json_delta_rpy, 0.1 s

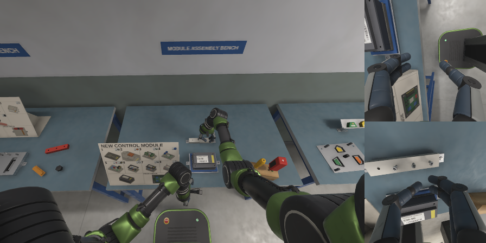R 578 -183 82, -10 -17 -98, 1 -98 17, 12, tips 0 -15 145, 12 14 147, -12 14 147. L 262 -43 107, 18 -26 -95, -96 17 -23, 58, tips 0 38 145, 12 -37 147, -12 -37 146. Base. Camera 106 -2 968, 58 -1 -82, -2 -100 0

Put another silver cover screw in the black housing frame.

{"right": {"position": {"x": 3.4, "y": -3.8, "z": -7.2}, "grip": 0.10}}
